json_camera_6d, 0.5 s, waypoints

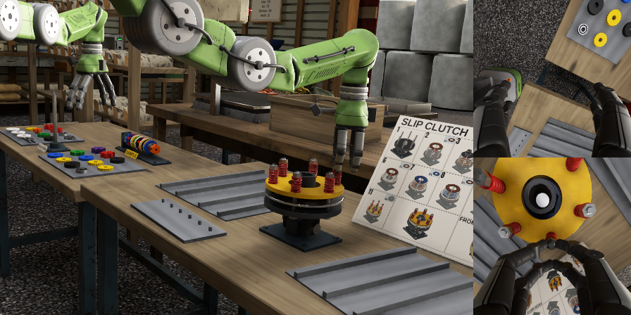R 243 19 1167, -6 97 22, 9 -21 97, 10, tips 19 -14 146, 18 12 146, -18 5 145, -18 -4 144. L -438 -164 1588, -5 97 22, 46 -17 87, 126, tips 19 74 147, 18 -74 147, -18 -74 146, -18 74 147. Base. Camera 1250, 6 -97 -22
{"right": {"position": [0.243, 0.019, 1.167], "rotation": [-0.994, -0.076, 0.075, 0.089, -0.213, 0.973], "gripper": 0.010, "thumb": [0.019, -0.014, 0.146], "index": [0.018, 0.012, 0.146], "middle": [-0.018, 0.005, 0.145], "ring": [-0.018, -0.004, 0.144]}, "left": {"position": [-0.438, -0.164, 1.588], "rotation": [-0.885, -0.151, 0.441, 0.463, -0.175, 0.869], "gripper": 0.126, "thumb": [0.019, 0.074, 0.147], "index": [0.018, -0.074, 0.147], "middle": [-0.018, -0.074, 0.146], "ring": [-0.018, 0.074, 0.147]}, "base": [0.000, 0.000, 0.000]}

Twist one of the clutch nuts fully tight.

{"right": {"position": [0.241, 0.020, 1.162], "rotation": [-0.943, -0.123, 0.310, 0.329, -0.187, 0.926], "gripper": 0.000, "thumb": [0.019, 0.018, 0.127], "index": [0.016, -0.031, 0.115], "middle": [-0.018, -0.035, 0.113], "ring": [-0.018, 0.034, 0.113]}, "left": {"position": [-0.438, -0.164, 1.588], "rotation": [-0.885, -0.150, 0.441, 0.463, -0.175, 0.869], "gripper": 0.126, "thumb": [0.018, 0.073, 0.148], "index": [0.018, -0.073, 0.147], "middle": [-0.018, -0.075, 0.146], "ring": [-0.018, 0.075, 0.146]}, "base": [0.000, 0.000, 0.000]}
